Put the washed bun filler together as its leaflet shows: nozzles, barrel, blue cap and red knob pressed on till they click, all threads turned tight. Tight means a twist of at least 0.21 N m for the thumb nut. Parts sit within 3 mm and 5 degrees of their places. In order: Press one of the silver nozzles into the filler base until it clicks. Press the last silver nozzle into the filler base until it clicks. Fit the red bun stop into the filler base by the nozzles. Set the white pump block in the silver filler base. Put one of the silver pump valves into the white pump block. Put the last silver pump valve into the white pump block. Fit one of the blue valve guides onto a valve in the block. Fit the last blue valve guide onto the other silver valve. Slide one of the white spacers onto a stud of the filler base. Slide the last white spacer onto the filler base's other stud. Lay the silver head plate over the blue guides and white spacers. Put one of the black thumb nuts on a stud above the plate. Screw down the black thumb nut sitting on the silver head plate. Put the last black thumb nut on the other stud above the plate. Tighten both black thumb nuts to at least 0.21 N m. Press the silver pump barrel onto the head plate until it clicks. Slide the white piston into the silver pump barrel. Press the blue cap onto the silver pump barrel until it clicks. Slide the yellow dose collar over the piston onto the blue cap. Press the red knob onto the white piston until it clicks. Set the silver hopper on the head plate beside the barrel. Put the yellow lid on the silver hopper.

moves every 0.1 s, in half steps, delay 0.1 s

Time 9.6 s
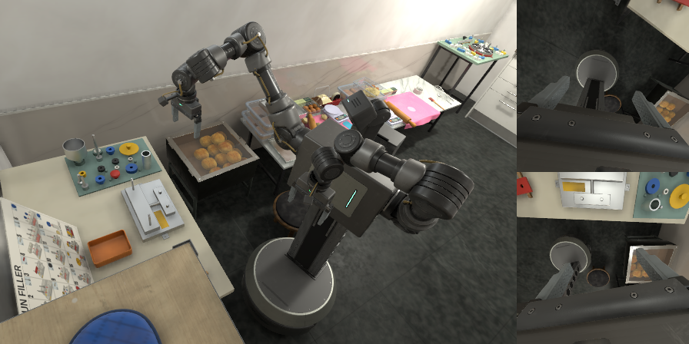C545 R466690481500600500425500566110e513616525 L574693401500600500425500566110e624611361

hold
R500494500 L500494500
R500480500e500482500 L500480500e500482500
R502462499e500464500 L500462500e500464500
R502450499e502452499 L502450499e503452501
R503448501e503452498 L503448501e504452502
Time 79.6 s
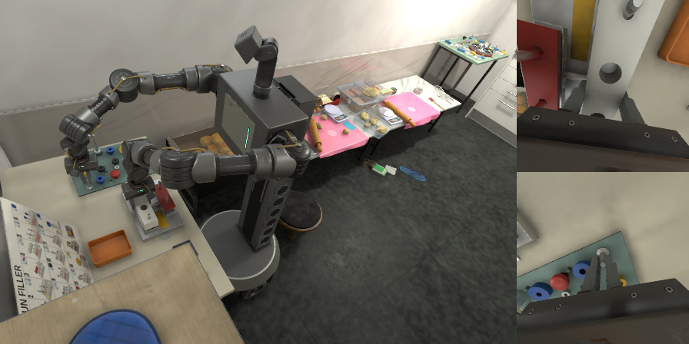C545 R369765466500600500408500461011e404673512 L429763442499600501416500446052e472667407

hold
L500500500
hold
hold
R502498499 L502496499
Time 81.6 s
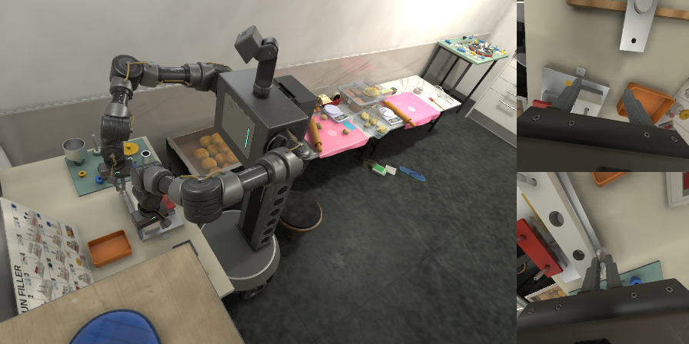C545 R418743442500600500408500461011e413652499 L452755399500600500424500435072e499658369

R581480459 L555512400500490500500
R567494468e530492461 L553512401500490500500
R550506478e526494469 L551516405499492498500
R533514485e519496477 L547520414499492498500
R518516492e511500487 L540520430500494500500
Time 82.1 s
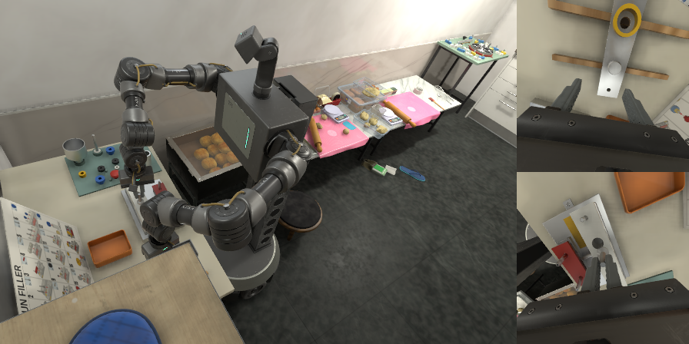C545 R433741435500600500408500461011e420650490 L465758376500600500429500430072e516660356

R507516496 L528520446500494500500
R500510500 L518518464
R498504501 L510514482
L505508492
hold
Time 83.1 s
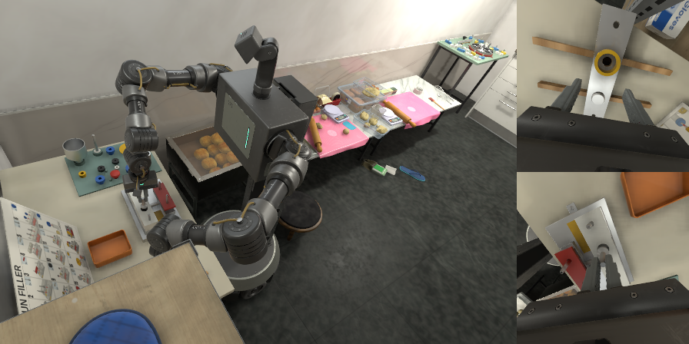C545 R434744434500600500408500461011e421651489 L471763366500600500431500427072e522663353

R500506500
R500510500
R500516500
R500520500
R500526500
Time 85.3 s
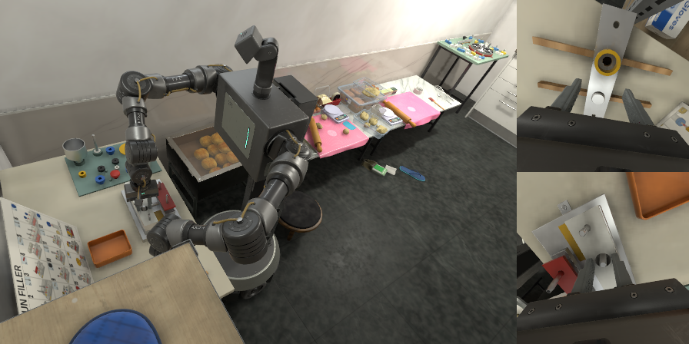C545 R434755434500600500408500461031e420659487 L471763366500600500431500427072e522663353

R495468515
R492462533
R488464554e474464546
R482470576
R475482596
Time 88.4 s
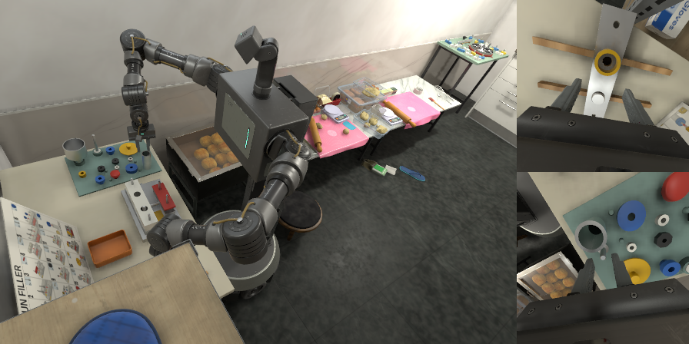C545 R413761517500600500408500461031e399662568 L471763366500600500431500427072e522663353

R500522500
R500514500
hold
hold
hold
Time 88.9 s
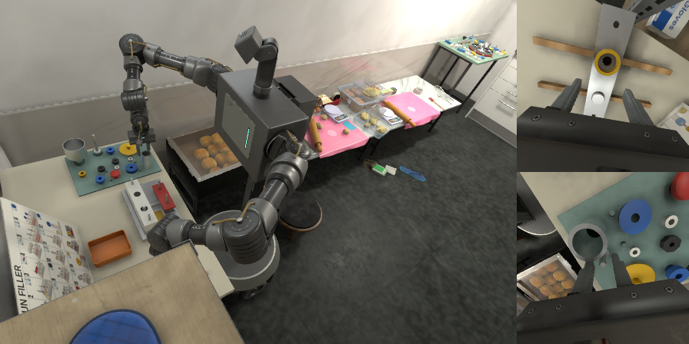C545 R413765517500600500408500461031e399665568 L471763366500600500431500427072e522663353

R500500500500500500469
hold
hold
hold
hold
hold
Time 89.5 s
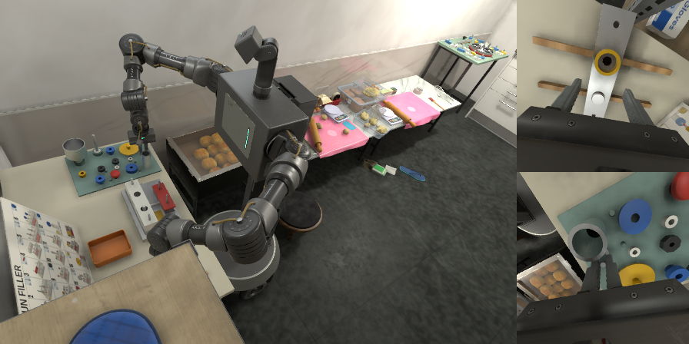C545 R413765517500600500408500461011e399665568 L471763366500600500431500427072e522663353

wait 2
R500492500e501490497
R500482500e502482499
R500464500e504474507
R503448501e506464510
R500428500e510450513
R500414500e514440512
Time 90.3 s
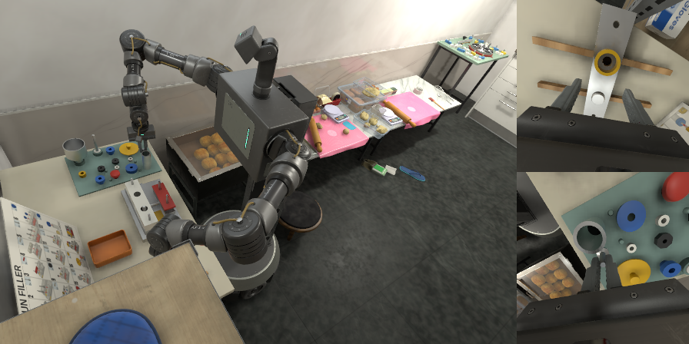C545 R413755517500600500408500461011e400657569 L471763366500600500431500427072e522663353

R501408495
R504412484
R505428465 L500498500
R508446447
R511466424
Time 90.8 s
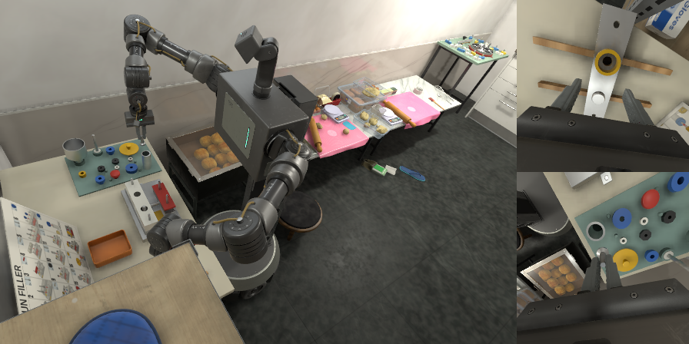C545 R414735511500600500408500461011e403643566 L471763366500600500431500427072e522663353

R514480406e496472403
R517490395
R517494390
R518496389
R517498388
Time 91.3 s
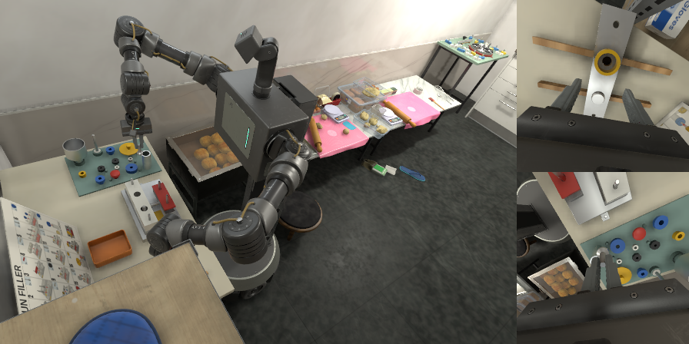C545 R417732488500600501408500461011e403639539 L471763366500600500431500427072e522663353

R517496388e522496392
R518498389e528496395
R516502398
R514512410
R510526431
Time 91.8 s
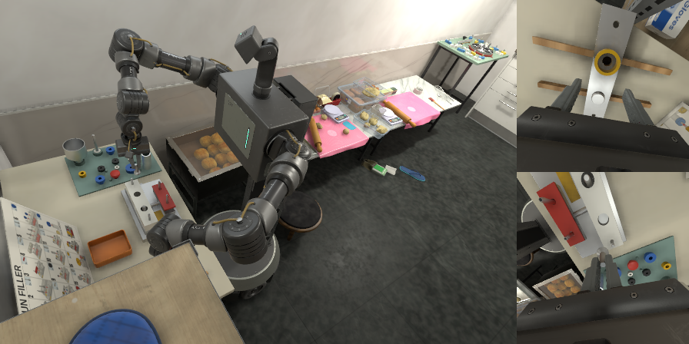C545 R422733458500600501408501461011e410640513 L471763365500600500431500427072e522663353

R508538451
R503542473
R500540488
R500532496
R500520500
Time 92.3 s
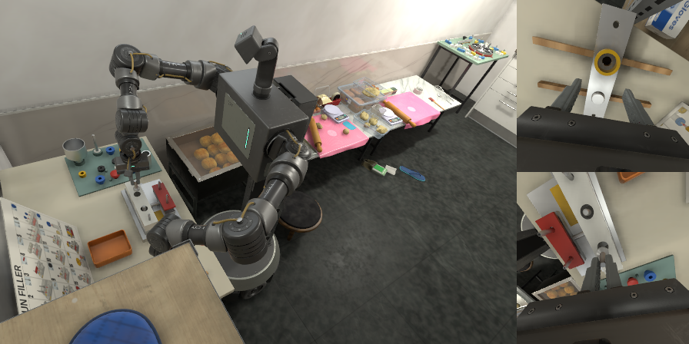C545 R423742450500600500408500461011e411648505 L471763366500600500431500427072e522663353

R501508502
R501502502
hold
hold
R500502500
R500506500
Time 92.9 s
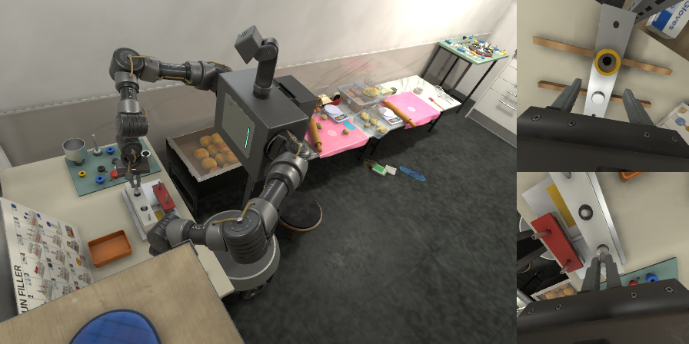C545 R423744450500600500408500461011e411649505 L471763366500600500431500427072e522663353

R501510502
R501514502
R501520502
R500526500
R500532500e499518494
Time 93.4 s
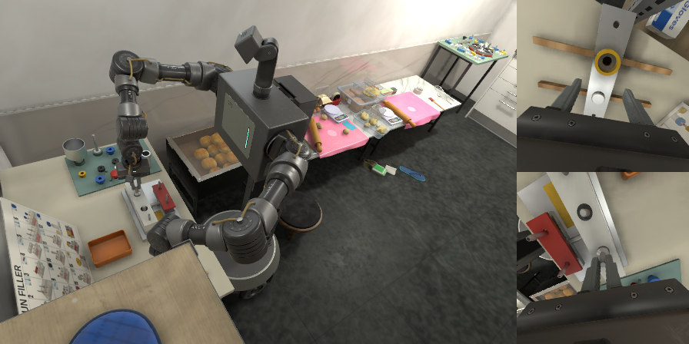C545 R423749451500600500408500461011e410652504 L471763366500600500431500427072e522663353

R498534501e499520494
R500532500e500516493
R501526502e498520497
R500516500e499510498
R500508500e501506497
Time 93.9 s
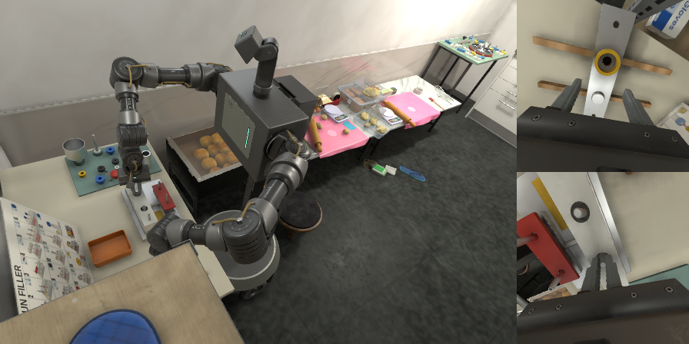C545 R423756451500600500408500461011e410657503 L471763366500600500431500427072e522663353

hold
hold
R501500502500500500520
hold
hold
R500500500
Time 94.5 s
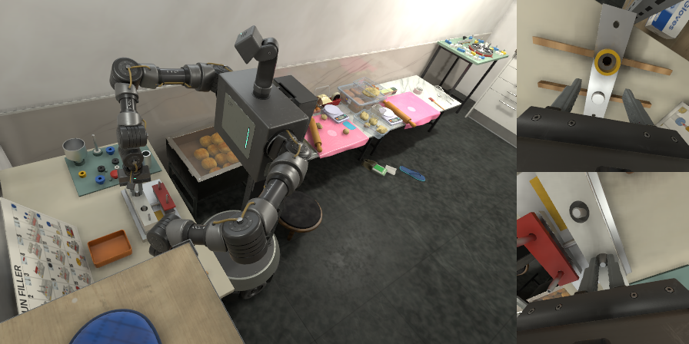C545 R423756451500600500408500461031e410657503 L471763366500600500431500427072e522663353

hold
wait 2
R500492500
R500482500
R500466500
R498452501
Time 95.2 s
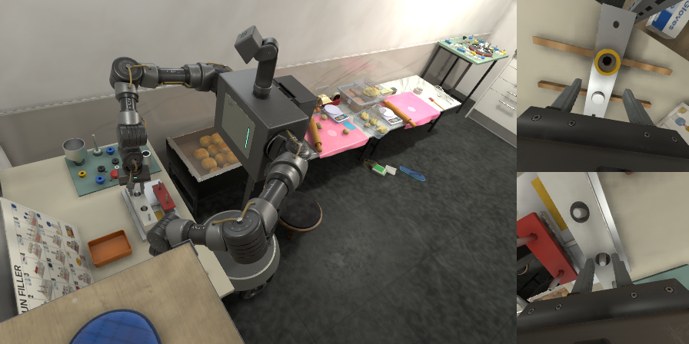C545 R423753451500600500408500461031e410655503 L471763366500600500431500427072e522663353

R493442504
R485442509500504500505
R469456518500508500500
R452476526500510500510
R435502536500514500500
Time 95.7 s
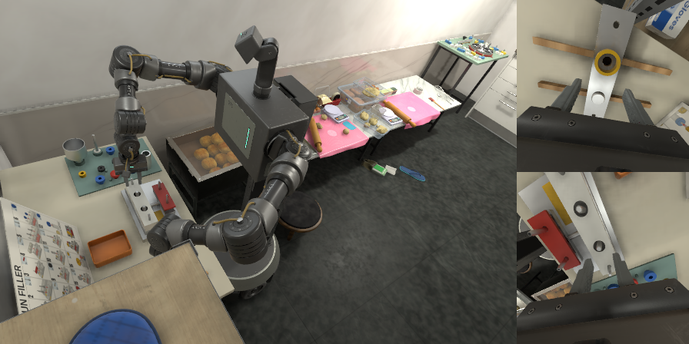C545 R419741453500600500406500465041e409647510 L471763366500600500431500427072e522663353

R422522541500516500505e479510543
R414536546500518500500
R410542548500520500506
R411544550500520500500
R410544548500520500504
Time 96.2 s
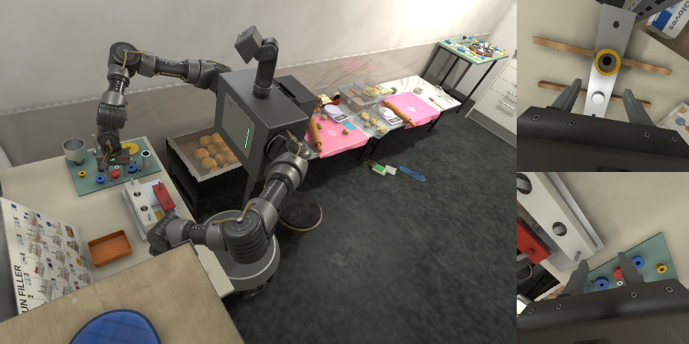C545 R398748464500600500402500479052e403653520 L471763366500600500431500427072e522663353

R417544544500518500500
R428544540501516502500
R444538531501512502500
R459532522499510503500
R477522512
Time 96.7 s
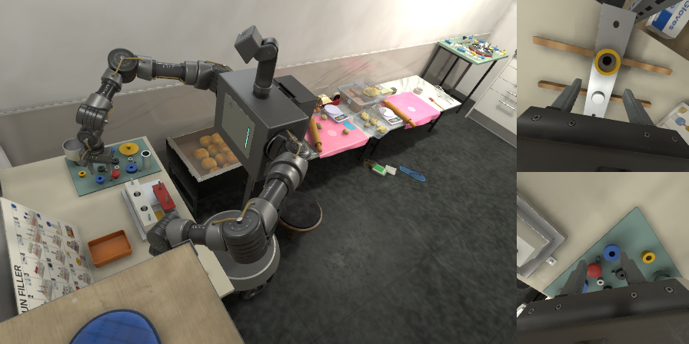C545 R380759474501600500400501493056e400662525 L471763366500600500431500427072e522663353

R490516506500502500503
hold
R500502500
hold
hold
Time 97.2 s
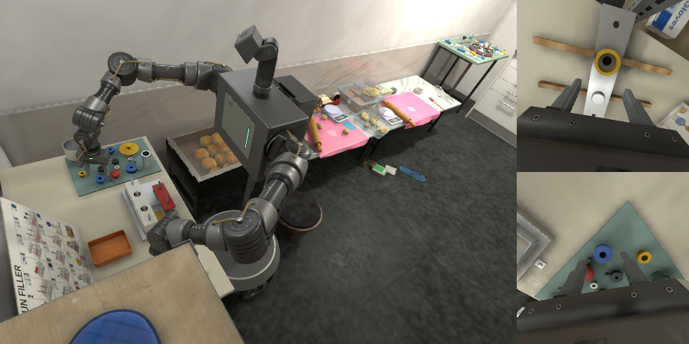C545 R377762475500600500400500495059e400664525 L471763366500600500431500427072e522663353

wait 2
R500504500
R500510500
R500518500e502506492
R500526500 Le498496501
R500530500
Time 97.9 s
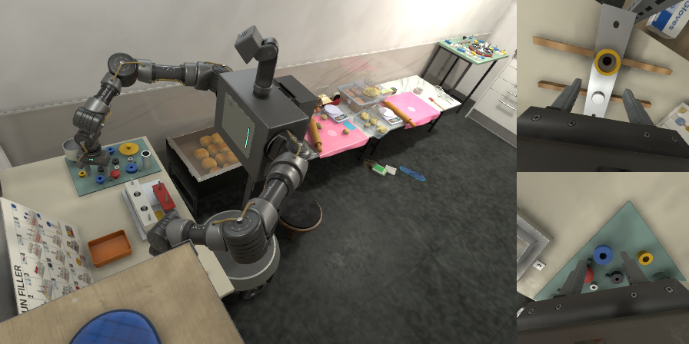C545 R377765475500600500400500495059e400665524 L471763366500600500431500427072e522663353

R500528500
R499522503
R500514500
R500508500
hold
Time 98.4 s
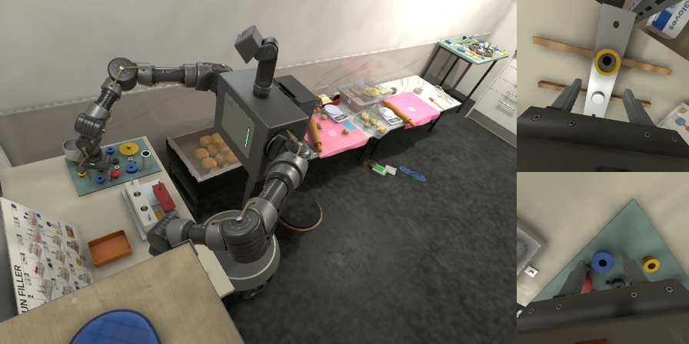C545 R377770475500600500400500495059e400669523 L471763366500600500431500427072e522663353

hold
R500498500500500500460
R500500500500500500460
R500500500500500500460
R500500500500500500460
R500500500498500501465
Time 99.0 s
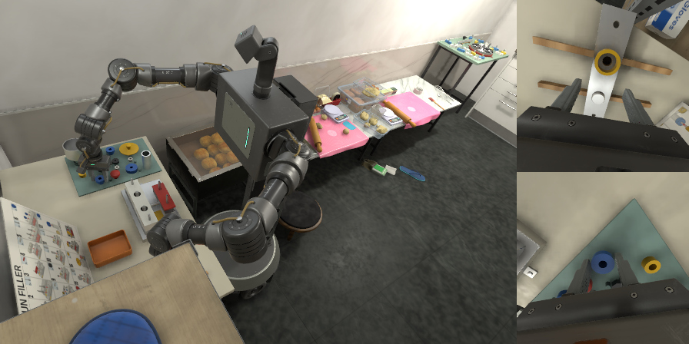C545 R377771475501600500400501495035e400669523 L471763366500600500431500427072e522663353

hold
hold
hold
R501492502
R501482502
